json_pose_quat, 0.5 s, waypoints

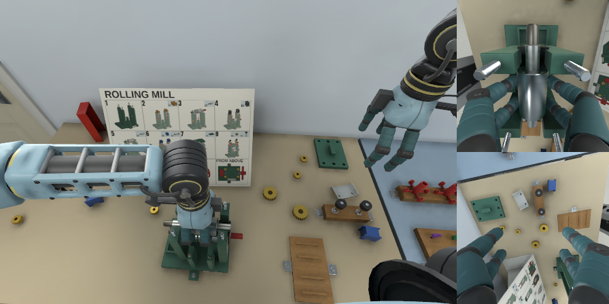R 332 -399 1129, 0 0 -100, -87 50 0, 83, tips 19 -50 131, 19 50 131, -19 50 131, -19 -50 131. L 322 -17 988, -1 -1 -100, 94 -35 0, 34, tips 19 24 130, 19 -26 131, -19 -26 131, -19 24 131. Base. Camera 127 -23 1484, 60 -17 -78, -28 -96 0
{"right": {"position": [0.332, -0.399, 1.129], "rotation": [0.002, -0.500, 0.866, 0.001], "gripper": 0.083, "thumb": [0.019, -0.050, 0.131], "index": [0.019, 0.050, 0.131], "middle": [-0.019, 0.050, 0.131], "ring": [-0.019, -0.050, 0.131]}, "left": {"position": [0.322, -0.017, 0.988], "rotation": [0.003, 0.821, 0.571, -0.007], "gripper": 0.034, "thumb": [0.019, 0.024, 0.130], "index": [0.019, -0.026, 0.131], "middle": [-0.019, -0.026, 0.131], "ring": [-0.019, 0.024, 0.131]}, "base": [0.000, 0.000, 0.000]}

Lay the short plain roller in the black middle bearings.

{"right": {"gripper": 0.084}, "left": {"position": [0.321, -0.018, 0.978], "rotation": [0.003, 0.821, 0.571, -0.006], "gripper": 0.019, "thumb": [0.019, -0.009, 0.114], "index": [0.019, 0.025, 0.093], "middle": [-0.019, 0.025, 0.093], "ring": [-0.019, -0.025, 0.096]}}
